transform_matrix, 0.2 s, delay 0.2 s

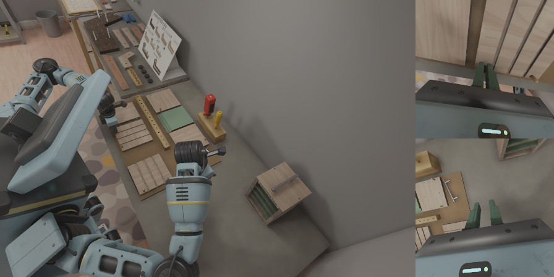R 547 -323 243, 40 -6 -92, -16 -99 0, 20. L 412 230 36, 1 0 -100, -16 -99 0, 6. Base. Camera 243 -559 944, 46 40 -79, 75 -65 11
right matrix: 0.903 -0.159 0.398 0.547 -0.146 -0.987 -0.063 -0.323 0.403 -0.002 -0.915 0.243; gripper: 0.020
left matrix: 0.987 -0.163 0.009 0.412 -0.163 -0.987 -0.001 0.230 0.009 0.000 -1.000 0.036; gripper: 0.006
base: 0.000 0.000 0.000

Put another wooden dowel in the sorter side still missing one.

right matrix: 0.903 -0.158 0.399 0.547 -0.145 -0.987 -0.061 -0.324 0.404 -0.002 -0.915 0.243
left matrix: 0.986 -0.164 0.004 0.408 -0.164 -0.986 -0.001 0.204 0.005 0.000 -1.000 0.036; gripper: 0.000
